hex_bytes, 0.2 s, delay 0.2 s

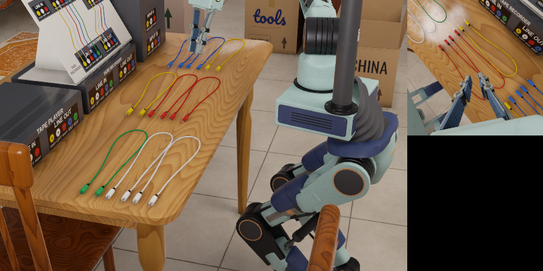R -32 666 1844, -23 94 -23, -71 0 70, 21. Base. Camera 1571, -1 47 88, 100 1 0

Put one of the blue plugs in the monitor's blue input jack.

5D39CD8378AA86F671D95800800800
